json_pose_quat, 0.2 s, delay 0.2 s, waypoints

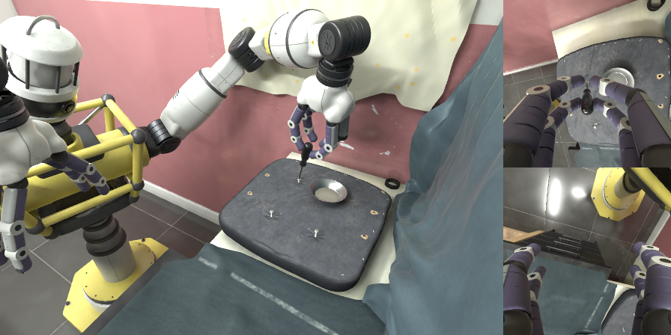R 478 -82 218, 0 0 -100, -58 81 0, 202, tips 29 -117 235, 29 116 235, -29 116 235, -29 -116 235. L 658 606 230, -23 16 -96, 97 10 -21, 11, tips 29 19 235, 29 -18 235, -29 -22 235, -29 24 235. Camera 1106 -32 672, -62 53 -58, 65 76 0
{"right": {"position": [0.478, -0.082, 0.218], "rotation": [0.000, -0.306, 0.952, 0.000], "gripper": 0.202, "thumb": [0.029, -0.117, 0.235], "index": [0.029, 0.116, 0.235], "middle": [-0.029, 0.116, 0.235], "ring": [-0.029, -0.116, 0.235]}, "left": {"position": [0.658, 0.606, 0.230], "rotation": [0.137, -0.670, -0.730, 0.019], "gripper": 0.011, "thumb": [0.029, 0.019, 0.235], "index": [0.029, -0.018, 0.235], "middle": [-0.029, -0.022, 0.235], "ring": [-0.029, 0.024, 0.235]}}

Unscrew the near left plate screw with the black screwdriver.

{"right": {"position": [0.479, -0.083, 0.218]}, "left": {"position": [0.679, 0.600, 0.224], "rotation": [0.112, -0.897, -0.424, 0.055], "gripper": 0.012, "thumb": [0.029, 0.019, 0.234], "middle": [-0.029, 0.026, 0.209], "ring": [-0.029, -0.026, 0.209]}}
